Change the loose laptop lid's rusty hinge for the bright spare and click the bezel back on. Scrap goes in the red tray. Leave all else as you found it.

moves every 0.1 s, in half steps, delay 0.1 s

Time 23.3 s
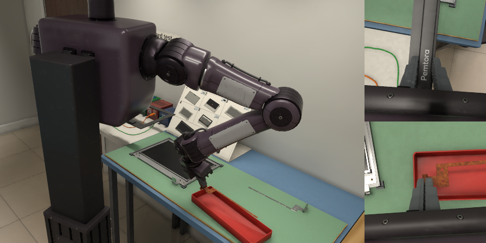C524 R526673500533590529566500425001e565573443 L428661617533591473437500423021e366563581

hold
R504508491500502500500
R516522482
R519534482501502498500
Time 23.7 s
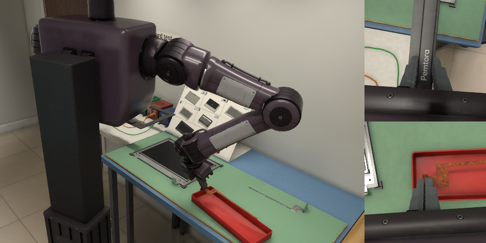C524 R527676498533590528565500424001e565573442 L428661617533591473437500423021e366563581

R514540485
R506542492500502500500
R501538496
R500526497500500500515
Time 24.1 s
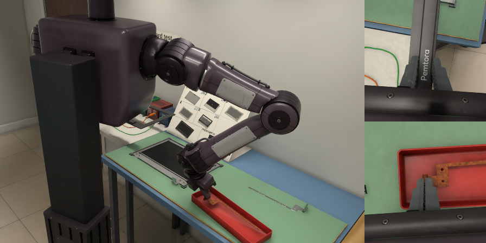C524 R530685497534590528564499424001e564577444 L428661617533591473437500422021e366563581

R497512498
hold
hold
R500498497
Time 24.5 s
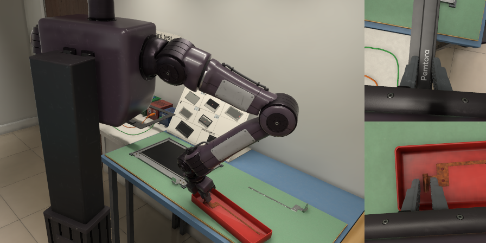C524 R529686496534590528565499424016e564578444 L428661617533591473437500423021e366563581

hold
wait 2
R504476498500498500500
R514454498500492500500
R534448498499482502500
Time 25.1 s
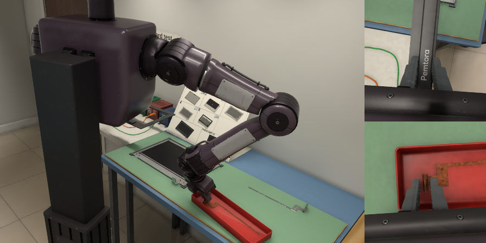C524 R530683497533590528566499425016e565573442 L428661617533591473437500423021e366563581

R551452499499472502510
R560464498498466503500
R560480498498464503518
R558488497496466502500
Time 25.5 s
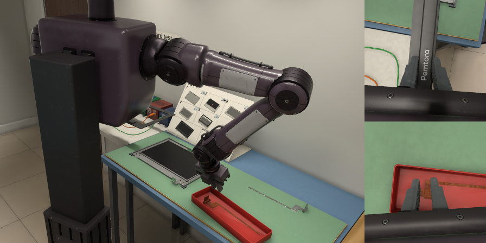C524 R542674497525591533581499441016e565553433 L428661617533591473437500423021e366563581

R558490497496466502525
R558490497496466502500
R560492498497464500504
R560492498497464500500
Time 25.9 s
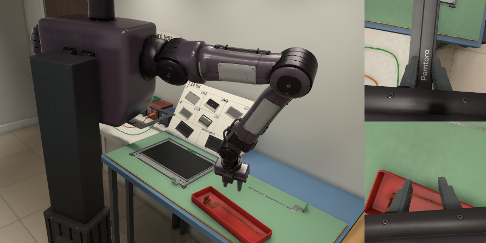C524 R555672497515592536593499464043e563544430 L428661617533591473437500423021e366563581

R560492498497466500500
R560494498497466500500
R560496498496464502500
R561498496496464502500
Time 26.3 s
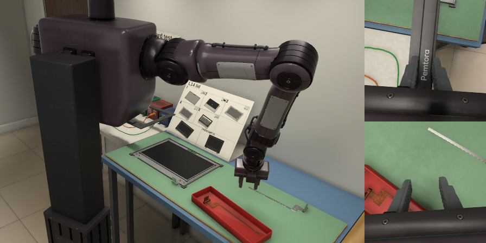C524 R567671496506593537599499488043e562542429 L428661617533591473437500423021e366563581

R561498496496466499500
R561498496497466498500
R561500496497466500500
R562500495496466499500
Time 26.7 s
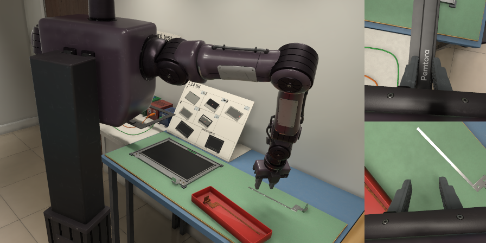C524 R583671496495594533598499519043e564546432 L428661617533591473437500423021e366563581

R565500497497466498500
R566502495497464498500
R565504494497464498500
R565504494497466498500
